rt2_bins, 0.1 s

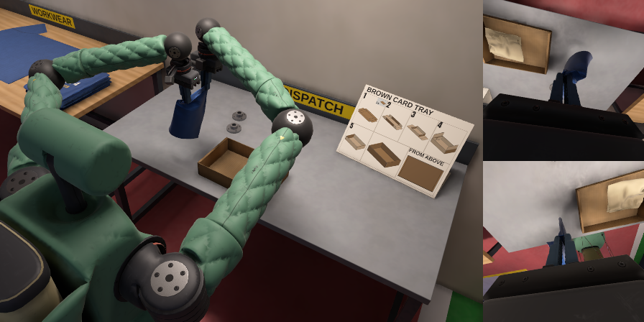R 793 229 308, -11 3 -99, -2 -100 -3, 7. L 680 228 308, 10 1 -99, 1 100 1, 5. Base. Camera -216 -585 1054, 64 41 -65, 55 -83 2

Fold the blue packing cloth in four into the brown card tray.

0 129 118 128 128 128 128 241 129 117 128 128 128 128 239 128 128 128
